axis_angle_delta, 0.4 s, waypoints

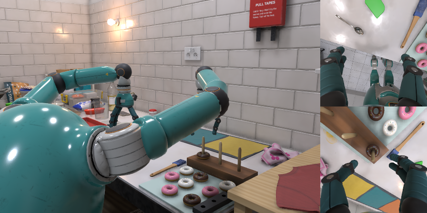R 657 -164 926, 1 2 -100, -50 87 1, 73, tips 0 -46 145, 12 45 146, -12 44 146. L 509 134 940, 0 0 -100, 0 -100 0, 126, tips 0 75 145, 12 -74 147, -12 -74 147. Base. Camera -360 -654 1246, 81 56 -19, 57 -82 -2

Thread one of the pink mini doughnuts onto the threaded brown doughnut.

right position: -5.9 1.5 -0.5; rotation: -0.71 0.56 -0.42 0.7; gripper: 7.3; thumb: 0.0 0.0 0.0; index: 0.0 0.1 0.0; middle: 0.0 0.0 0.0
left position: 0.0 0.0 0.0
base: 0.0 0.0 0.0
